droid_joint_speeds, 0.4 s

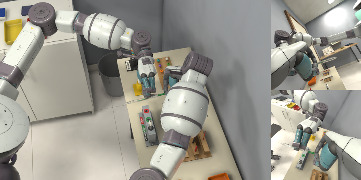R joints 138 17 -83 66 119 -89 -18, 784 69 1059, -33 -18 -93, 18 95 -25, 0, tips 24 47 134, 27 68 136, 9 56 79. L joints 142 53 -107 95 5 58 94, 705 79 1056, -18 -71 -68, 1 69 -72, 0, tips 25 -47 133, 28 -65 135, 8 -55 81. Torso joints 275. Base. Camera 416 -693 2241, 17 56 -81, 94 -34 -3

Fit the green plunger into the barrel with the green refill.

[-0.02, 0.04, 0.01, 0.03, 0.01, 0.04, 0.13, 1.00, 0.000, 0.000, 0.000, 0.000, 0.000, 0.000, 0.000, 0.000, 0.000, 0.00, 0.00, 0.00, 0.00, 0.00, 0.00, 0.00, 1.00, 0.000, 0.000, 0.000, 0.000, 0.000, 0.000, 0.000, 0.000, 0.000, 0.000, 0.000, 0.000, 0.000]
